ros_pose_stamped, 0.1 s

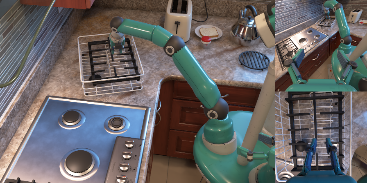R 204 -781 1085, -17 -38 -91, -90 43 -1, 29. L 296 106 1291, 5 -94 -35, -99 0 -15, 96. Camera 927 401 2058, -43 -60 -68, -81 59 0
right_pose: {position: {x: 0.2036, y: -0.7812, z: 1.0849}, orientation: {x: 0.519, y: -0.828, z: 0.116, w: 0.178}}
right_gripper: {position: 0.0289}
left_pose: {position: {x: 0.2964, y: 0.1064, z: 1.2906}, orientation: {x: 0.549, y: -0.610, z: 0.446, w: 0.357}}
left_gripper: {position: 0.0960}

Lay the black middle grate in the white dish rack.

right_pose: {position: {x: 0.1906, y: -0.7432, z: 1.1098}, orientation: {x: 0.519, y: -0.828, z: 0.116, w: 0.178}}
right_gripper: {position: 0.0689}
left_pose: {position: {x: 0.2960, y: 0.1068, z: 1.2911}, orientation: {x: 0.549, y: -0.610, z: 0.446, w: 0.357}}
